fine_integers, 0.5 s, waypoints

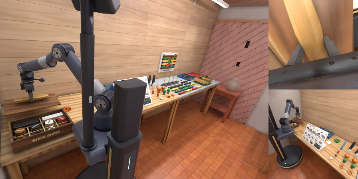R 523 346 154, 0 1 -100, -100 -2 0, 52. Base. Camera -592 360 688, 69 -61 -39, -62 -78 12
52344,34568,15387,-22430,21879,51,5201,0,0,0

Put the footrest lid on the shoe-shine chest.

35790,32988,14854,-22859,21443,26,4207,-2,12,-1
